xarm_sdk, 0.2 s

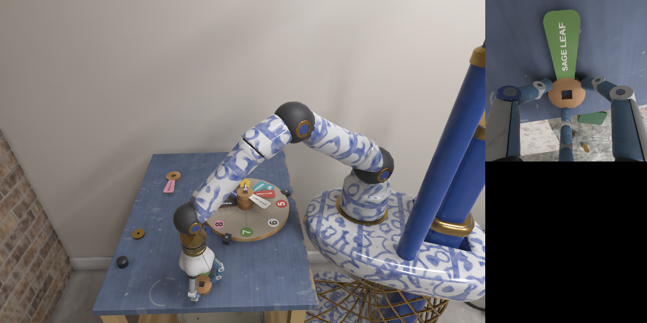R 461 374 14, 0 0 -100, -93 38 0, 51, tips 0 -32 146, 30 17 146, -30 17 146. Base. Camera 174 814 784, 27 -77 -58, -95 -32 -2
arm.set_servo_cartesian([460.9, 374.2, 13.6, 179.7, 0.0, -112.3])
arm.set_gripper_position(303)
arm.move_thumb(0.0, -32.1, 145.5)
arm.move_index(29.6, 16.8, 145.5)
arm.move_middle(-29.5, 16.8, 145.5)
base.move(0.0, 0.0, 0.0)

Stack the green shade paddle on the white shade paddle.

arm.set_servo_cartesian([460.9, 373.8, 11.0, 179.8, -0.1, -112.3])
arm.set_gripper_position(214)
arm.move_thumb(0.0, -10.4, 136.6)
arm.move_index(1.2, 1.0, 132.0)
arm.move_middle(-1.7, 0.5, 132.3)
base.move(0.1, -0.1, 0.0)
